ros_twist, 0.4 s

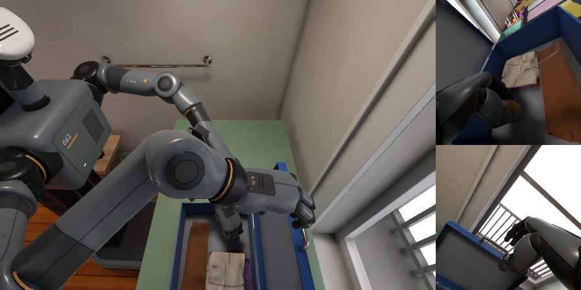R 676 -280 456, 26 1 -97, 97 1 26, 40, tips 17 19 123, 26 75 125, 6 75 124, -15 75 121. L 586 -189 61, 1 -1 -100, -54 84 -1, 22, tips 17 -26 124, 25 -63 125, 6 -65 125, -14 -58 121. Base. Camera 585 -450 825, -5 65 -76, 100 5 -2

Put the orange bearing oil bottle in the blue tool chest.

right_twist: {linear: {x: 0.000, y: 0.000, z: 0.000}, angular: {x: 0.00, y: 0.00, z: 0.00}}
right_gripper: {position: 0.040}
right_thumb: {thumb_x: 0.000, thumb_y: 0.000, thumb_z: 0.000}
right_index: {index_x: 0.000, index_y: 0.000, index_z: 0.000}
right_middle: {middle_x: 0.000, middle_y: 0.000, middle_z: 0.000}
right_ring: {ring_x: 0.000, ring_y: 0.000, ring_z: 0.000}
left_twist: {linear: {x: 0.000, y: 0.000, z: -0.019}, angular: {x: 0.00, y: 0.00, z: 0.00}}
left_gripper: {position: 0.007}
left_thumb: {thumb_x: 0.000, thumb_y: 0.000, thumb_z: 0.000}
left_index: {index_x: 0.000, index_y: 0.000, index_z: 0.000}
left_middle: {middle_x: 0.000, middle_y: 0.000, middle_z: 0.000}
left_ring: {ring_x: 0.000, ring_y: 0.000, ring_z: 0.000}
cmd_vel: {linear: {x: 0.000, y: 0.000}, angular: {z: 0.000}}
